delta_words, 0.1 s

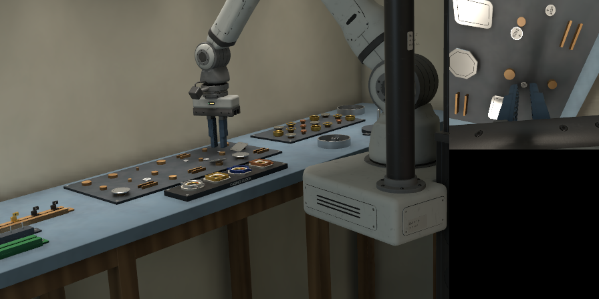R -42 428 1856, 0 100 0, -89 0 45, 16. Camera 454, -2 23 97, 100 6 0

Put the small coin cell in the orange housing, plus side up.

R down 3 tipaway 0
